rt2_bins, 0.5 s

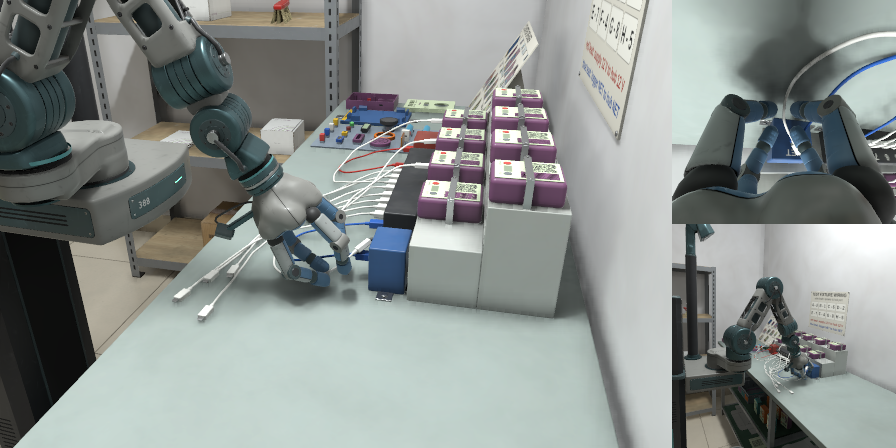R 517 -62 838, 51 18 -84, 33 86 39, 31, tips 0 -25 158, 24 0 158, 0 25 158, -25 0 158. Base. Camera 743 -795 1276, -26 86 -44, 96 28 -1

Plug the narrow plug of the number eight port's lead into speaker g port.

0 128 128 125 128 128 128 211 128 132 128 126 128 128 128 128 128 128 128 128 128 128 128
